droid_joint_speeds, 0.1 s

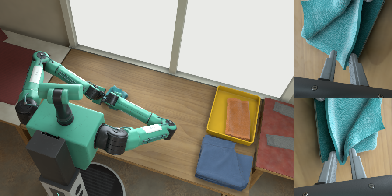R joints 52 32 -74 126 -151 96 172, 501 -72 48, 51 6 -86, 86 -3 51, 22. L joints 85 26 -109 122 41 -76 14, 509 31 42, 51 -10 -85, -85 3 -52, 23. Torso joints 605. Base. Camera -609 -608 1780, 56 17 -81, 33 -94 3

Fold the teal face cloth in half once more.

[0.01, -0.02, 0.13, 0.02, 0.47, 0.20, -0.01, 0.77, 0.12, 0.00, 0.01, -0.01, 0.54, 0.12, -0.11, 0.77, 0.010, 0.000, 0.000, 0.00]
